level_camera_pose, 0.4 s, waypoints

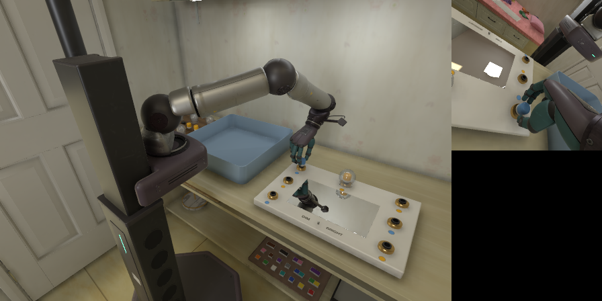R 281 532 831, -1 100 0, -82 0 -57, 32, tips 15 23 125, 24 70 125, 6 70 125, -10 41 66, -21 39 60. Base. Camera 606, -3 49 87, 100 5 0
R570633458499600500418500443032t500500500i500500500m500500500r500500500l500500500 B500500500

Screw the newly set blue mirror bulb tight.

R570633457500600500418500443023t500506500i500496500m500496500r500500499l499500500
